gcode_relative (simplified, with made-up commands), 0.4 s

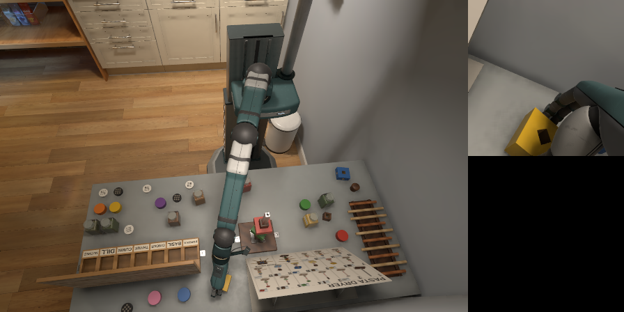R 811 -244 25, 10 6 -99, 89 -44 6, 54, tips 15 9 125, 21 78 126, 4 78 126. Base. Camera 888 -242 1115, -50 9 -86, 13 99 3

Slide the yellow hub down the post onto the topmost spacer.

G91 G1 X-1.0 Y-1.4 Z-0.5 A9.1 B-4.4 C-12.0 S38.7
